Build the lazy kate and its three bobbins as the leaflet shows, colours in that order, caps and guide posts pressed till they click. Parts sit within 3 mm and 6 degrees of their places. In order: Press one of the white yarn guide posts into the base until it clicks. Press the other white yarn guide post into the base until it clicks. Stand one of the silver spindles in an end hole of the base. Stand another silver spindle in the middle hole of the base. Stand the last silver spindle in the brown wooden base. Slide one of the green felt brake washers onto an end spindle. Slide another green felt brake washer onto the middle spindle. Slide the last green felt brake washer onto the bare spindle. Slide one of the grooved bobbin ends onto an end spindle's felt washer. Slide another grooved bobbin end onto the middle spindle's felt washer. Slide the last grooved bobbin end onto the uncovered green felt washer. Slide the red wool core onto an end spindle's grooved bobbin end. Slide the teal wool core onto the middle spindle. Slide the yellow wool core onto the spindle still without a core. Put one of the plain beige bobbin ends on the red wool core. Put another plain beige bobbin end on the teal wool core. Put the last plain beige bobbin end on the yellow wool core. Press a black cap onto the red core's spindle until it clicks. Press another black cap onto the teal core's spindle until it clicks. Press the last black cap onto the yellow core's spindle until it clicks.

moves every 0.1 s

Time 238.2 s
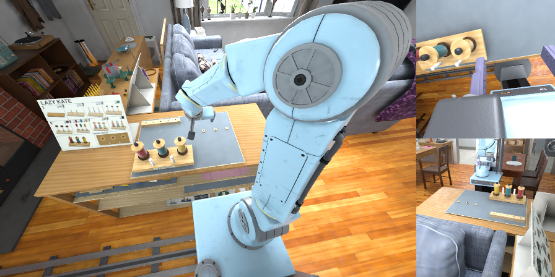C551 R486609360493593537599501517072e532517289 E490552

R513498503497500499500
R508499501499500499500
hold
hold
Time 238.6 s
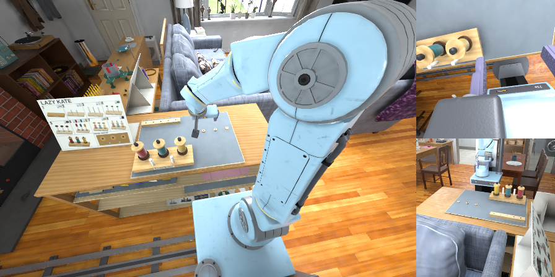C551 R488609361494593536599500517072e533516288 E490552

hold
hold
hold
hold
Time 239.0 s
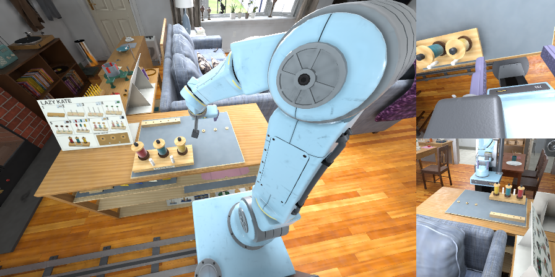C551 R488609361494593536599500517072e533516288 E490552

hold
hold
hold
hold
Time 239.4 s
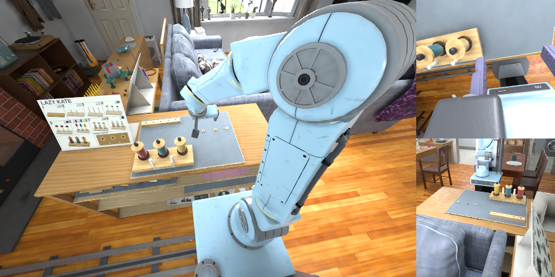C551 R488609361494593536599500517072e533516288 E490552

done
